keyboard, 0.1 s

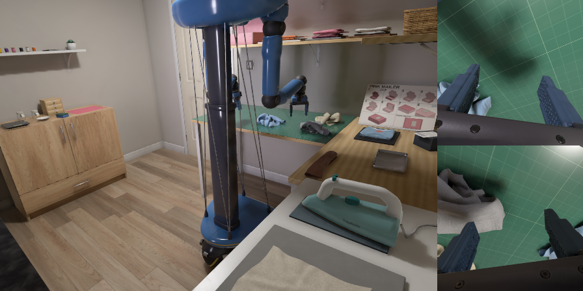R 508 450 1684, 5 98 17, -99 4 11, 87. L 128 453 2007, 18 98 6, -20 -2 98, 78. Base. Camera 1380, -2 36 93, 100 6 0

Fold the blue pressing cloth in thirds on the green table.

R> a2 f4 w15 k1 q4 x3 L> d12 f3 w2 e4 j1 x1
